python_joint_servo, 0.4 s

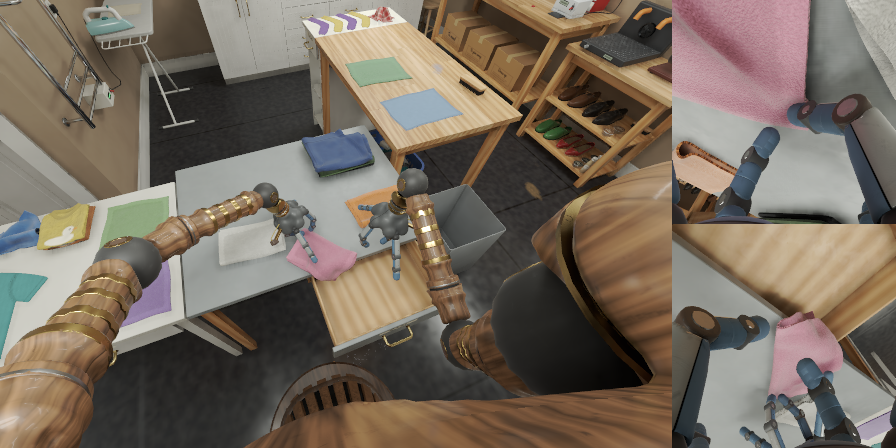R joints -86 -13 97 113 31 -114 -88, 510 -320 929, 0 26 -97, 0 97 26, 45, tips 0 -32 179, 146 0 157, 0 32 179, -146 0 157. L joints 11 59 -100 58 84 -49 -44, 703 -115 826, -1 -38 -93, 0 93 -38, 18, tips 0 18 178, 144 0 159, 0 -20 179, -146 0 157. Torso joints 531. Base. Head -20 56. Camera 101 -26 1764, 52 -19 -83, -34 -94 0
right.servo_j([-1.509, -0.232, 1.689, 1.966, 0.539, -1.983, -1.534])
right.gripper.move(0.045)
right.move_thumb(0.000, -0.032, 0.179)
right.move_index(0.146, 0.000, 0.157)
right.move_middle(0.000, 0.032, 0.179)
right.move_ring(-0.146, 0.000, 0.157)
left.servo_j([0.198, 1.024, -1.749, 1.021, 1.458, -0.862, -0.772])
left.gripper.move(0.018)
left.move_thumb(0.000, 0.018, 0.178)
left.move_index(0.144, 0.000, 0.159)
left.move_middle(0.000, -0.020, 0.179)
left.move_ring(-0.146, 0.000, 0.157)
torso.move(0.531)
base.move(0.000, 0.000, 0.000)
head.move(-0.348, 0.977)

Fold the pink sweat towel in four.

right.servo_j([-1.552, -0.318, 1.601, 1.942, 0.618, -1.896, -1.402])
right.gripper.move(0.029)
right.move_thumb(0.000, -0.024, 0.179)
right.move_index(0.146, 0.000, 0.158)
right.move_middle(0.000, 0.023, 0.179)
right.move_ring(-0.146, 0.000, 0.158)
left.servo_j([0.200, 1.019, -1.754, 1.014, 1.448, -0.853, -0.776])
left.gripper.move(0.038)
left.move_thumb(0.000, 0.038, 0.186)
left.move_index(0.146, 0.000, 0.158)
left.move_ring(-0.147, 0.000, 0.157)
head.move(-0.346, 0.977)
